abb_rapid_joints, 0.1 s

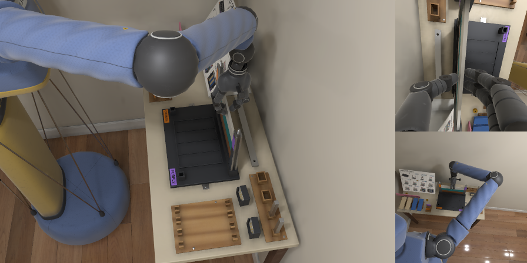R joints 106 41 -124 101 -67 11 -28, 747 -299 1069, -9 1 -100, -99 8 9, 12, tips 0 -17 176, 15 17 178, -15 17 178. Torso joints 900. Base. Camera 455 -1075 2066, 13 57 -81, 97 -22 0
MoveAbsJ [105.6,41.3,-123.7,101.4,-67.4,11.0,-27.7], vmax, fine, tool0;
g_MoveTo 11.7;
Set_thumb [0.0,-17.5,176.1];
Set_index [15.2,16.8,177.9];
Set_middle [-15.2,16.7,177.9];
Set_torso [899.5];
Set_base [0.0,0.0,0.0];

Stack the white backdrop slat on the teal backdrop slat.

MoveAbsJ [107.2,41.6,-122.9,102.0,-68.9,12.2,-27.5], vmax, fine, tool0;
g_MoveTo 32.5;
Set_thumb [0.0,-28.4,176.1];
Set_index [15.2,27.0,177.9];
Set_middle [-15.2,26.9,177.9];
